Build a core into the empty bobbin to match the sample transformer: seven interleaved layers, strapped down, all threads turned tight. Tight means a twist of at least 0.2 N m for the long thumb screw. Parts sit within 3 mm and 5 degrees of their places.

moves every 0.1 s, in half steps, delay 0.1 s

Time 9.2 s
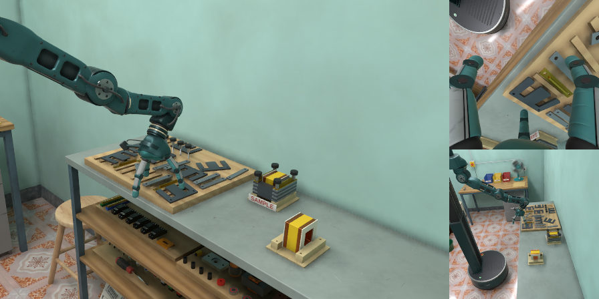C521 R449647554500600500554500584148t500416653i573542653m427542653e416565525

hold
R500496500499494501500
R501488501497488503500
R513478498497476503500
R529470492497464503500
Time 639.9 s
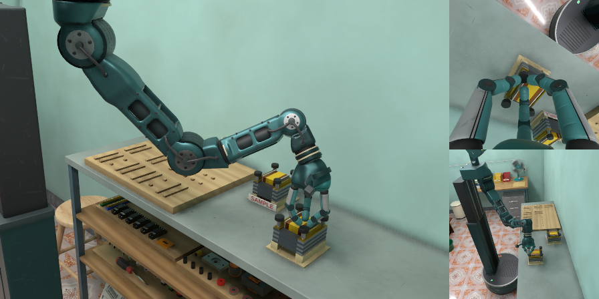C521 R552633484499600500422499562014t500484652i513508653m487508652e478598497

R499524499500478497500
R497512500501564499500
R500512500501608501500
R503512500500618503500
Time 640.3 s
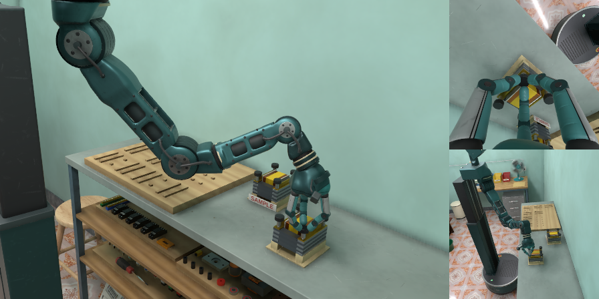C521 R552636484501600501422500563015t500484652i514508653m487507652e475600495

R501512499500620503500m498501501
R501510499499620501500i500500499
R501510499497618503500m498501502
R500508497497602503500m498501502
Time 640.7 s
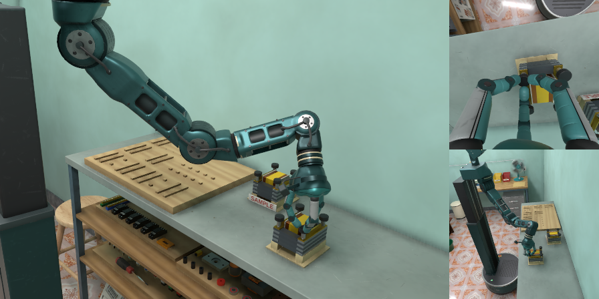C521 R552636484501600501496499600015t500484652i514508652m487507651e485591499

R499492499499524501500i499499500m498501502
R497476500500440503500t500500501
R497478500499396501500
R496488499497386500500m501499499
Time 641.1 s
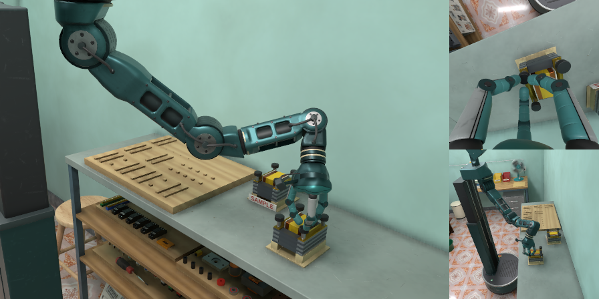C521 R553634484500600501495499600016t500484653i514508652m485509653e488588499

R496498499497384500500
R499504499500386500500
R500518497500386500500
R500530497500400500500
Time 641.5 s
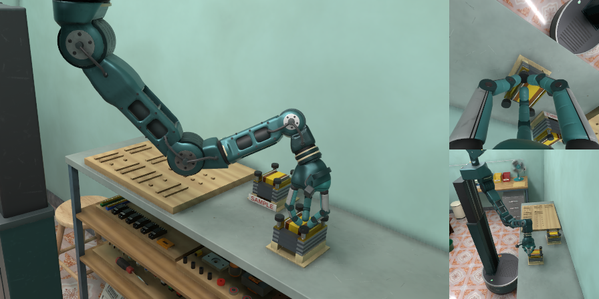C521 R552634484500600500422500562015t500484653i513508652m486508653e478598497

R499524499500478500500
R497512500500564500500
R499512501501608501500
R500512500501618501500t500500499
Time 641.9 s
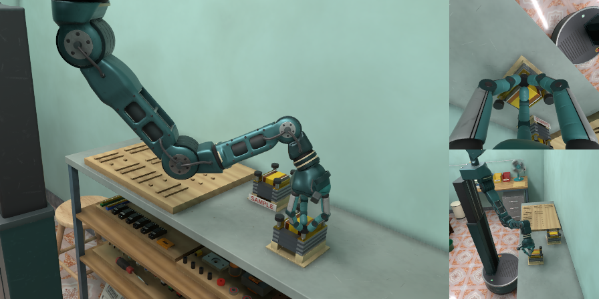C521 R552636484501600500422500563015t500484653i513508652m486508652e475600495

R500512500500620503500i501500501
R500510500499620501500
R500510500497618503500
R500506500497602503500t500501500m499501501
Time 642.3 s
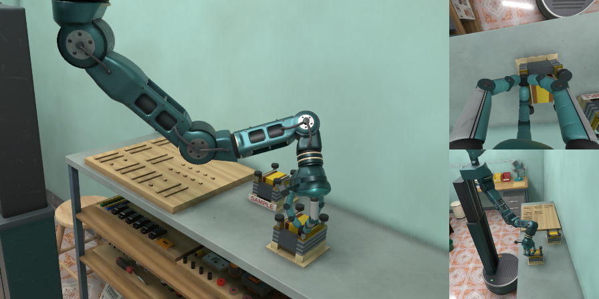C521 R552637484501600501496499600015t500483652i514508653m487508652e484591499

R500492497497526503500m499501502
R499478499499440501500
R497478500499396501500
R496488499499394501500i499500499m500500499
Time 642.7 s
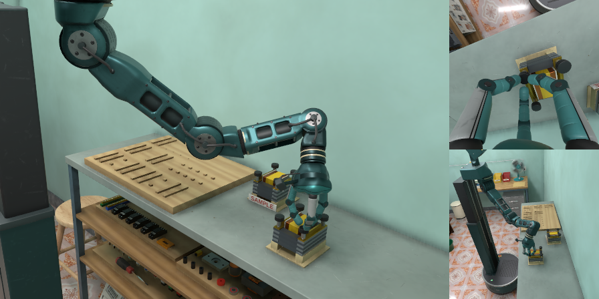C521 R553634484501600501495499600016t500484652i514508653m486508653e488588499

R496496496497432500500
Rm500500499
R501502501500496500500
hold
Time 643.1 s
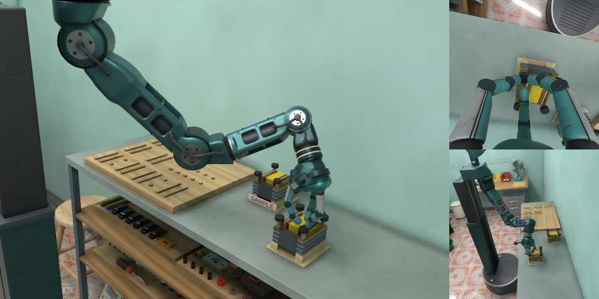C521 R552633483500600500455501589015t500484652i514508652m486508652e481595498

hold
hold
hold
hold
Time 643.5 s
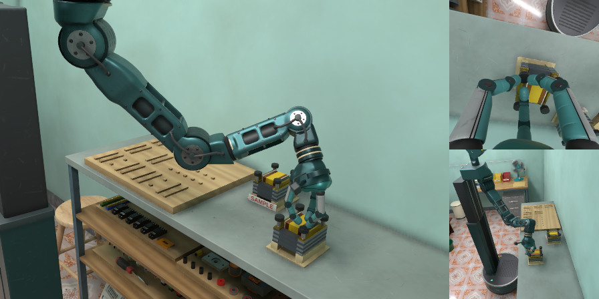C521 R552633484500600500455500589015t500484652i514508652m486508652e481595498

R500500500
hold
hold
R497500500501454501500
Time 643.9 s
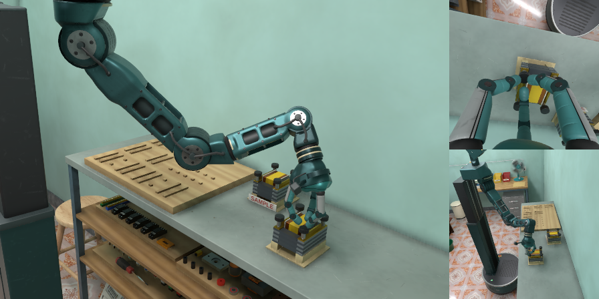C521 R552633484500600500455500589015t500484652i514508652m486508652e481595498

R497504500501406501500
R499518499500386500500
R500528497500400497500
R500524497500478497500
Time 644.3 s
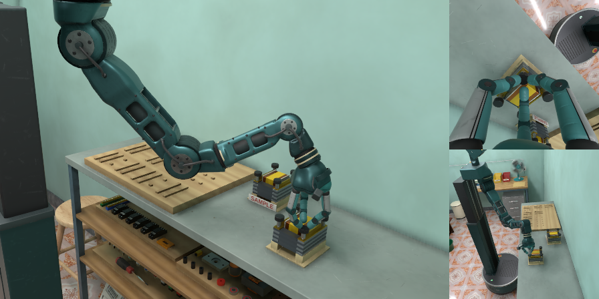C521 R552636484499600500411499545015t500484652i514508652m486508652e475600495

R500512500500564500500
R499510501501608501500t500499501
R501510501500618500500t500499501
R500510500499618501500
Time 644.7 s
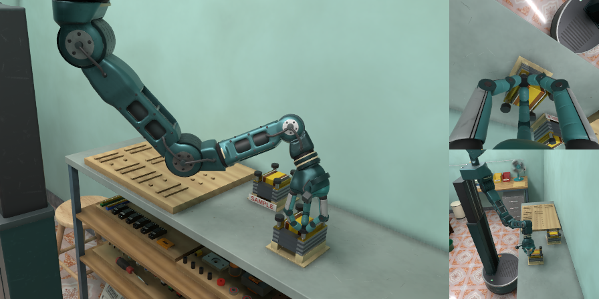C521 R552637484501600501437500578015t500485652i514508652m486508652e476599497

R500508500500618503500m501499500
R500508500500618503500t500498501
R500506500499604501500m501499500
R499492499499526501500m501499501
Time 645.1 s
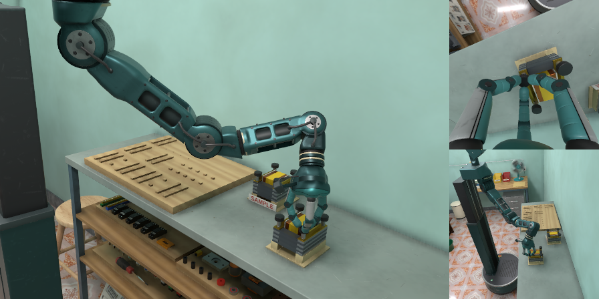C521 R552637484501600501516499599015t500485652i515508652m486508652e488587499

R499476499499440501500t500498502
R497478500499394501500t500499501
R496488499499384501500m500500499
R496498499499386499500t500501499
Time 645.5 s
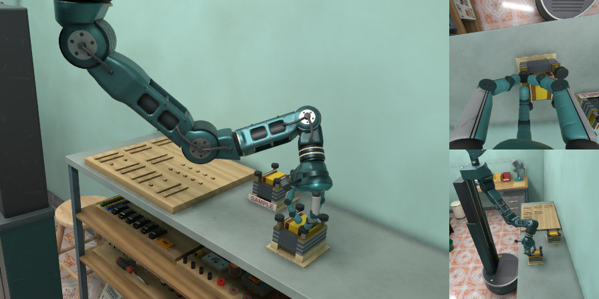C521 R552633484500600501473499596015t500483654i514508652m487508653e485591499

R499504499499386499500
R500518497500384500500
R500530497500400500500
R499524499501480499500
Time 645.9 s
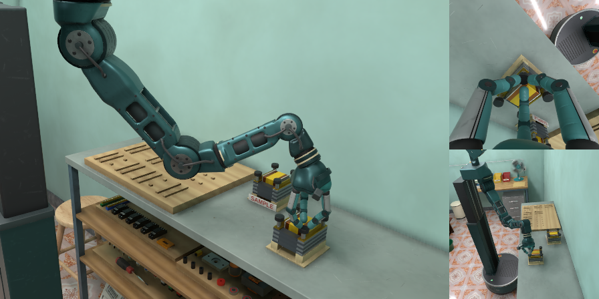C521 R552635484499600500411499545015t500484653i514508652m487508652e475600495

R497512500500564500500
R500512500500608503500
R500510500500618503500m499501502
R500510500499620501500t500501500
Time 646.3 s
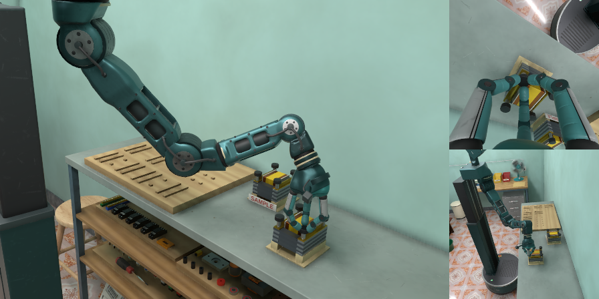C521 R552636484500600501437499578015t500483653i514508652m487507651e477599497

R500510500499620501500
R499510499499618501500m498501502
R500508497499604504500
R500492497499526504500m497502502
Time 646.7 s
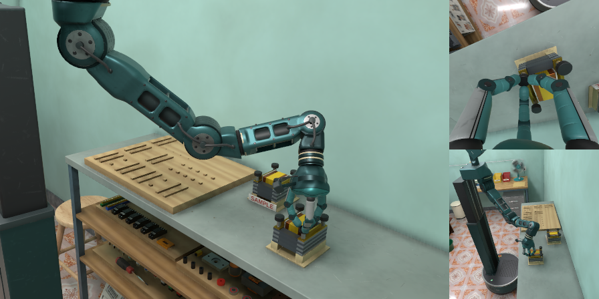C521 R552636484502600501516499599015t500483653i514508652m487507652e487588499

R499478499497440503500t500502500i499500501
R496480499499394501500m499500500
R494488500499386501500t500500499m501500499
R494496497499386499500t500499500i500500499
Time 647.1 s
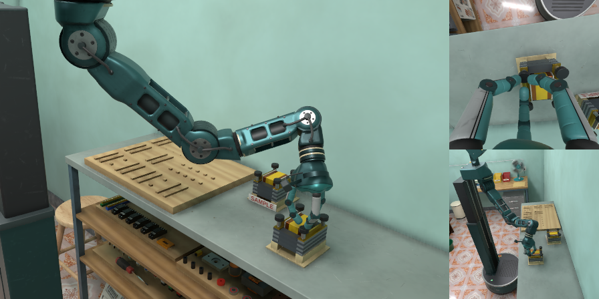C521 R552634484500600501473499596015t500485653i514508653m485509653e485591499

R499502499499384499500i500500499
R500520497500384500500
R501532499500402500500
R499524499500480500500
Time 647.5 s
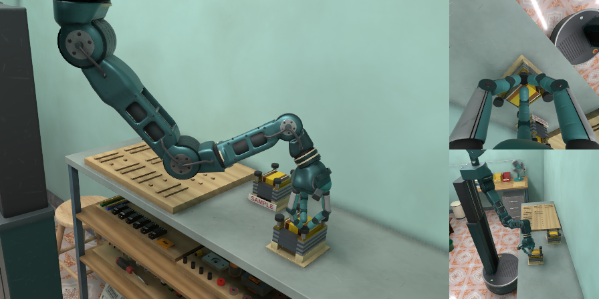C521 R552636484499600500411499545015t500484653i514508652m486508653e475600495

R497510500500564500500
R499510501501608501500
R500510500500618503500
R500510500499618501500
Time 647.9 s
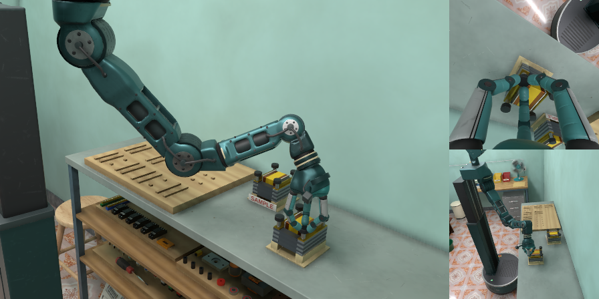C521 R552637484501600501437500578016t500483653i514508652m486508652e477599497

R497510500499618501500
R497508500500620503500
R497506500499604504500t500501499
R499490499497524503500
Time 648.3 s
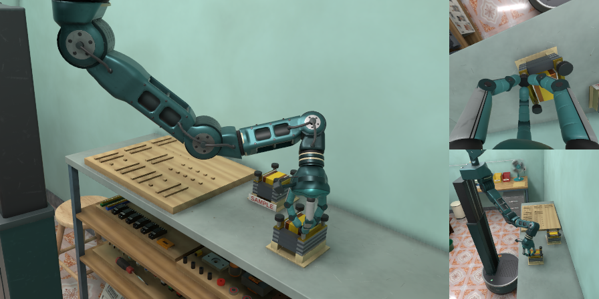C521 R552637484501600501516499599016t500484653i514508652m486508653e487588499

R499476501499438501500t500501500i499499501m501499500
R497478500499396501500
R496488499497394500500
R496498496497432500500i500500499
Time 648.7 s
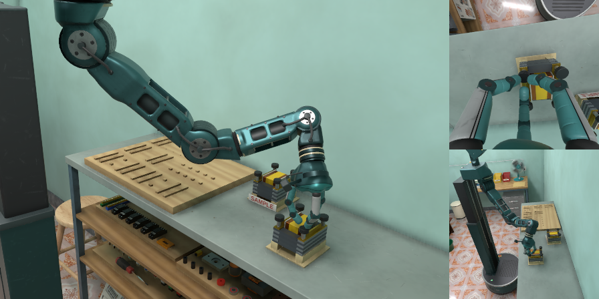C521 R552633484500600501474499597014t500485652i514508653m486508653e485591499

hold
hold
hold
R499500501
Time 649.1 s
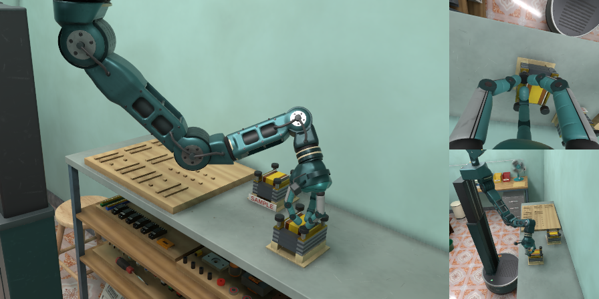C521 R552633484500600500455500589014t500485652i514508652m487508652e481595498

hold
R499498501500474500500
R500500500501430501500
R499510499501398501500
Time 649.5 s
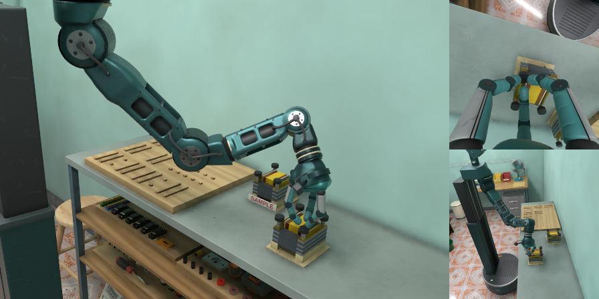C521 R552633484500600500443500582014t500485652i514508652m487508652e480596498

R499526499501386499500
R500528500500434497500
R500516500500526497500
R500512500501592501500t500499500
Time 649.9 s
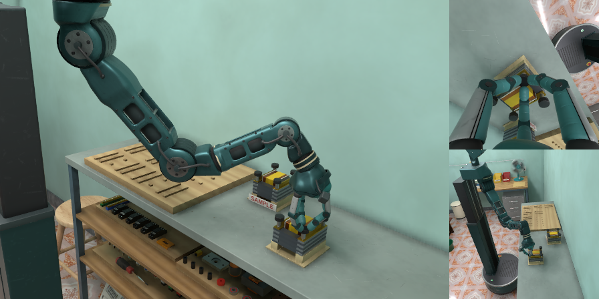C521 R552636484500600500408500539014t500485652i514508652m486508652e473601494

R500512500500616503500t500499500m499500500
R500510500500618503500
R500510500499618501500
R500510500499618501500t500498502i500500501
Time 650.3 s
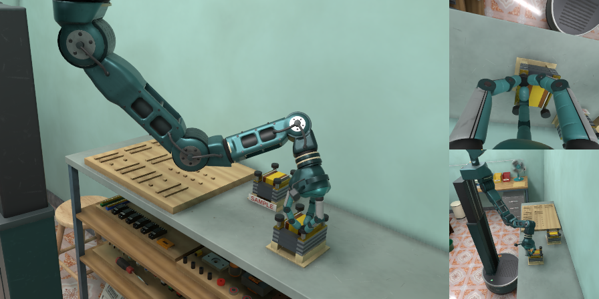C521 R552637484501600501465499594014t500485651i514508652m486508652e480596498

R499510499499618501500
R499500499m499500501
R499484499499478504500
R499476499500412503500t500498501
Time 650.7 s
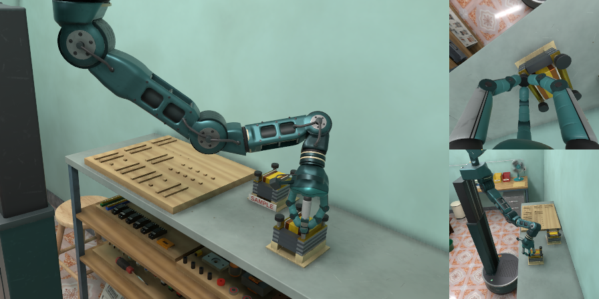C521 R552636484501600501522499597016t500484653i514508653m486508653e490584499

R496484499500388500500m501500500
R496494499499384499500t500501499i500500499
R499498499499384499500
R499510499500386500500
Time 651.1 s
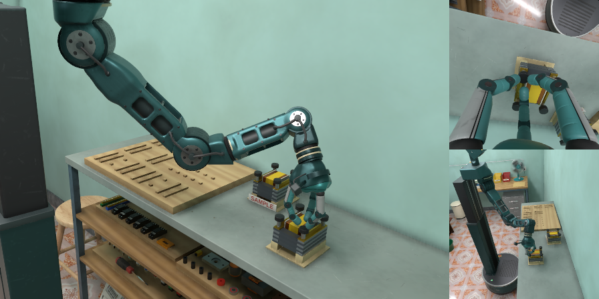C521 R552633484500600500444500583016t500483653i514508653m486508653e481595498

R500528497500386500500
R501530499499436499500
R499516499499526499500
R496510502501592501500
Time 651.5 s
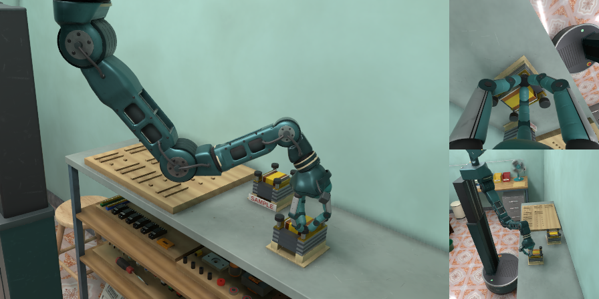C521 R552637484500600500408501540016t500484652i514508652m486508653e474601494

R499510501501614501500
R500510500500618503500
R500508500500620503500
R499508499500620503500t500501500
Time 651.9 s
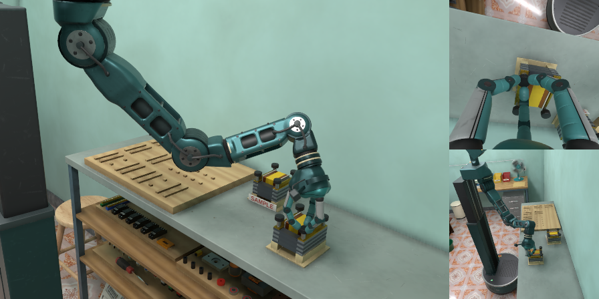C521 R552637484501600501465499594016t500484652i515509652m486508653e480596498

R497508500497618503500i498499500
R497498500497568503500m501499499
R497482500497478503500
R497476500499412501500i498499500m502499499
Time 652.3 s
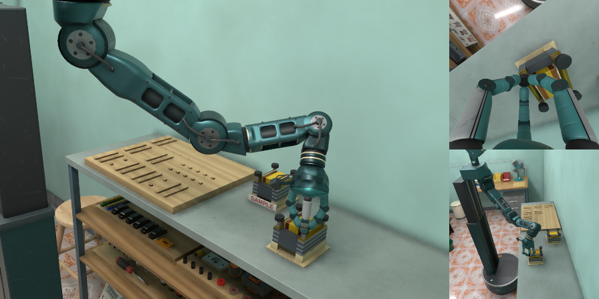C521 R552636484501600501522499598016t500484652i514508653m486508653e490584499

R496484499499390501500m501500500
R496494499499386501500i501500500
R497498497500384500500
R499510499500384500500
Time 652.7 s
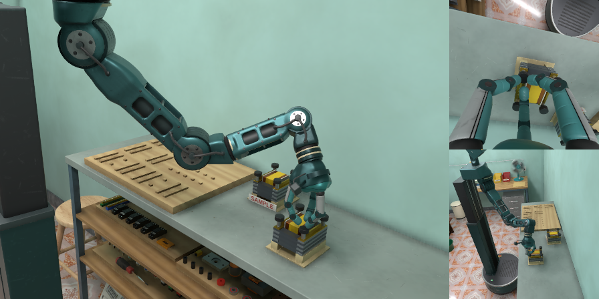C521 R552633484500600500445500583014t500484652i513508652m487508652e481595498

R500528497500386500500
R500530500499436499500
R500516500501526499500
R497512500501592501500t500499500m499500501
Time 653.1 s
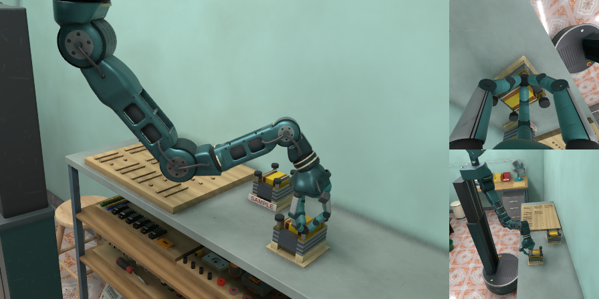C521 R552637484501600500408501539014t500484652i514508652m487508652e473601494

R500512500500614503500
R500510500500618503500
R499510499499620501500
R499510499497620503500
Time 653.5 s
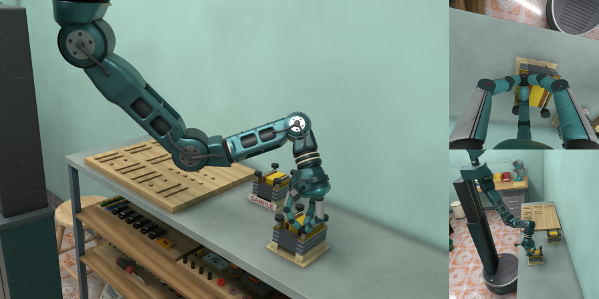C521 R552637484501600501465499594015t500484652i514508652m487507652e480596498

R499510499499620504500t500500501i499499500m498501502
R500500497499568504500
R497484497497478503500t500501501m497502502
R499476499499412501500
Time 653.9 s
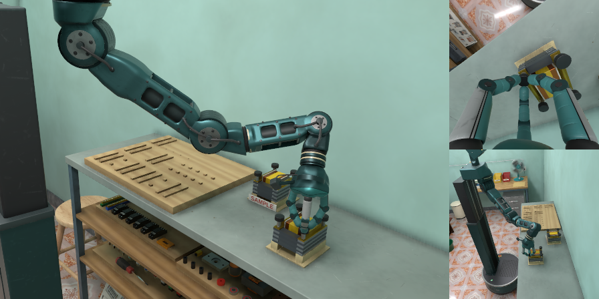C521 R552636484501600501522499598015t500484653i514508653m486508653e490584499

R494484500499390501500m500500499
R494492497497410500500t500500499
R497498497497454500500m501499499
hold
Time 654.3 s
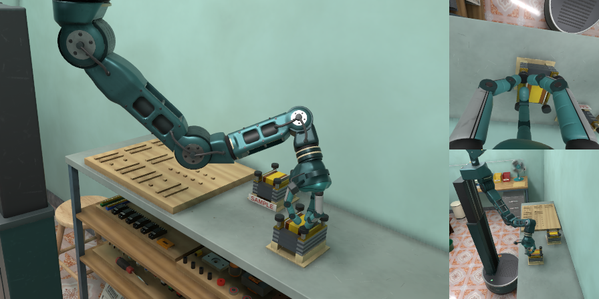C521 R552633484500600500456500590015t500485653i513508653m486508652e481594498

hold
hold
hold
R497500500501454501500
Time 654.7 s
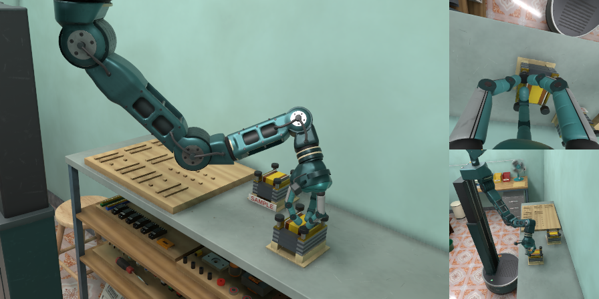C521 R552633484500600500455500589015t500484652i513508653m486508652e481595498

R499504501501406501500
R499518499500386500500
R500530497500400497500
R500524497501480499500i501500500
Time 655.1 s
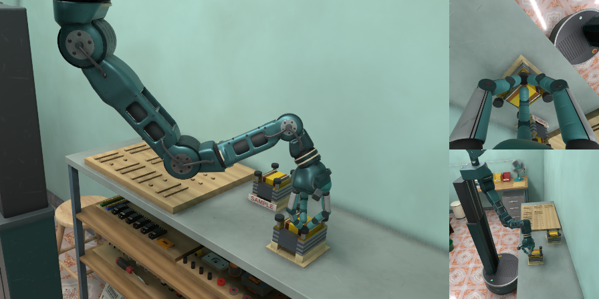C521 R552636484499600499411499545015t500484652i513508653m486508652e475600495

R499512501501564499500
R499510501500608500500
R501510501500618503500
R500510500500620503500t500500501m500500501
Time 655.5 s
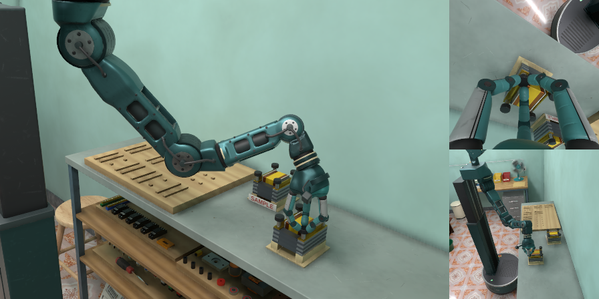C521 R552637484501600500437500578015t500484652i514508653m486508652e476599497

R500510500499618501500
R500508500499618501500
R499506499499602501500i499499500
R499492499499524501500
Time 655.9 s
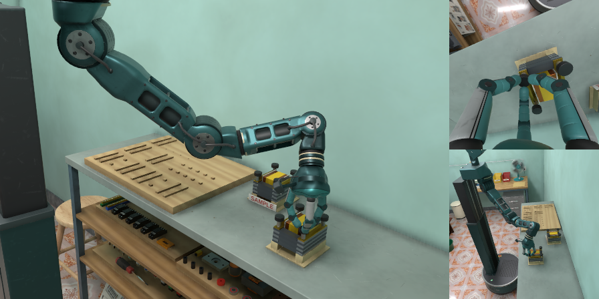C521 R552637484501600501516499599016t500485652i515509653m486508653e488587499

R500478500499440501500
R497478500499396501500
R496488499499386501500
R494498497500384500500
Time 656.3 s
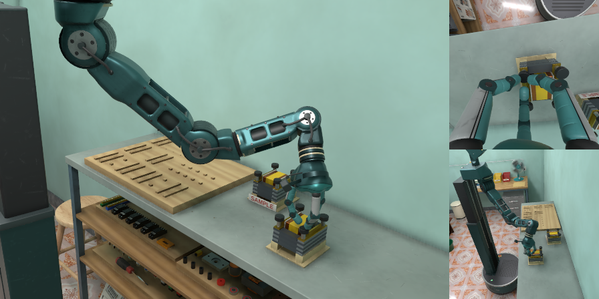C521 R552634484500600500474499597015t500484653i514508653m486508653e485591499

R499504499500384500500
R500518497499384499500
R501530499499402499500
R499524499500480500500
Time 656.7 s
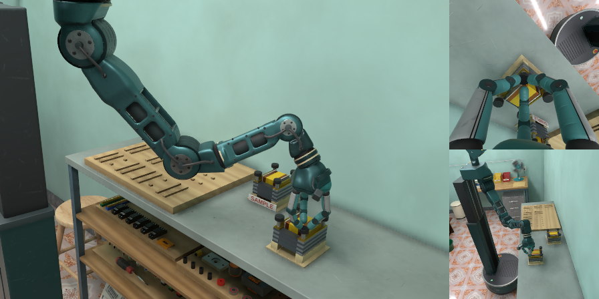C521 R552636484500600500410500545015t500484653i514508653m486508653e475600495

R497512500501564501500
R497512500501608501500t500500499
R500512500499618501500t500501499
R500510500499620501500
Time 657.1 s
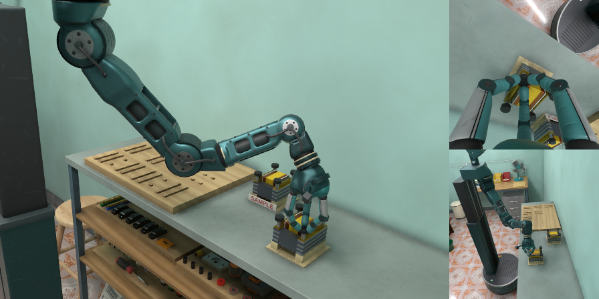C521 R552637484501600501437500578015t500483653i514508653m487508652e476599497

R500510500499620501500
R500510500500618503500t500502499
R499506499499602504500i499500499
R499492499497526503500
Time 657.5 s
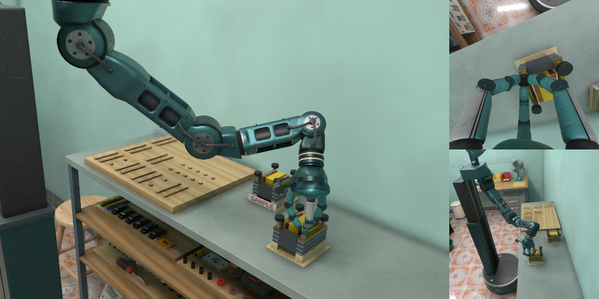C521 R552637484501600501516499599016t500483652i514508653m487508652e487588499

R499478499499440501500m499501500
R497478500499396501500t500501500
R494488497497386500500t500500501
R494498497497384500500t500499501i500500501
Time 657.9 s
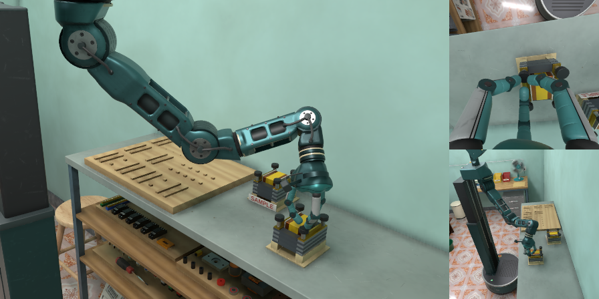C521 R552634484500600501474499597014t500485652i514508652m486508652e485591499

R499504499500384500500m501500500
R501518499500386500500
R500532497500402500500
R499524499500480500500
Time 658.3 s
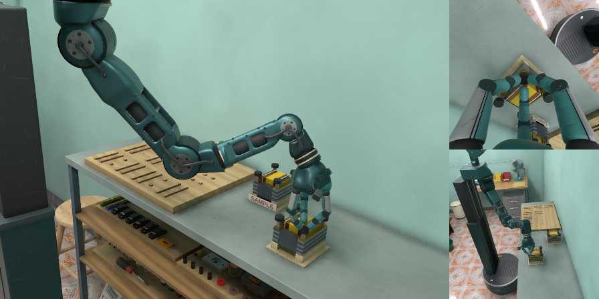C521 R552636484500600500411500545015t500484653i514508653m486508652e475600495

R497512500500564500500
R499512501501608501500
R500512500501618501500
R500510500500618503500i500500499
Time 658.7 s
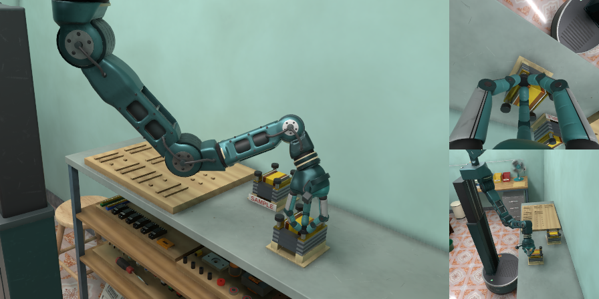C521 R552637484501600501437500578015t500483653i514508653m487508652e477599497

R500510500497618503500m499500501
R500510500497620503500
R497506500499604501500t500501500
R497492500500524503500
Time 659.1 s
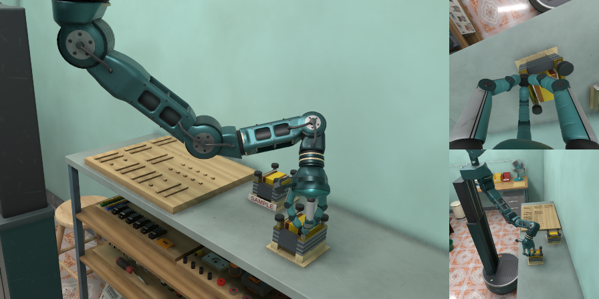C521 R552637484501600501516499599016t500484653i515509652m486508652e488587499

R497478500499440504500i498499500m500500501
R497478500499396501500
R496488499497394500500m501500500
R496496496497432500500i500500501
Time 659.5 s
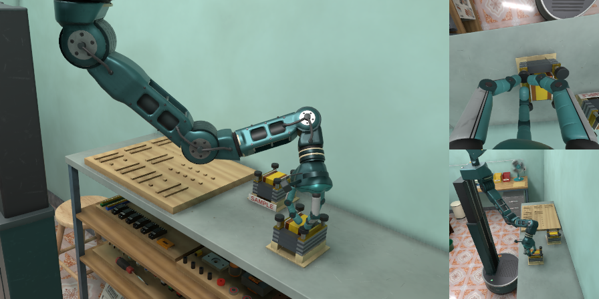C521 R552634484500600501474499597015t500485653i513508652m486508653e485591499

Rt500499500i501500500
hold
R501502501
R499500501500500500500
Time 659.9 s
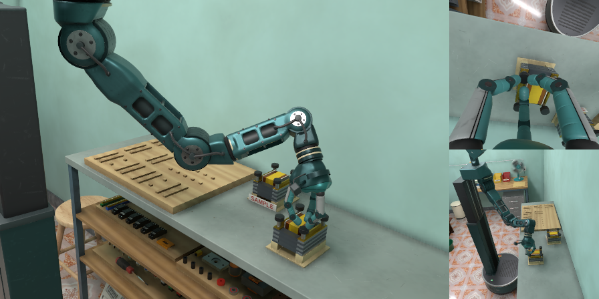C521 R552633484500600500455500589015t500484653i514508652m486508653e481595498

R499500501
R499500501500474500500
R500500500500430500500
R499510499500398500500
